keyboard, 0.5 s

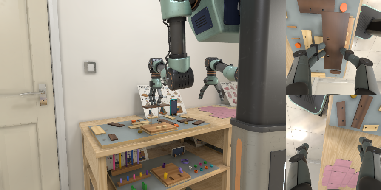R 455 140 1119, 0 100 0, -67 0 74, 126, tips 0 -75 146, 12 74 147, -12 74 147. L 77 151 1002, -1 100 1, 46 1 -89, 38, tips 0 27 145, 12 -28 147, -12 -28 146. Base. Camera 326, 0 10 99, 100 2 0

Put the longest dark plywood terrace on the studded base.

L> a1 f9 w1 x15
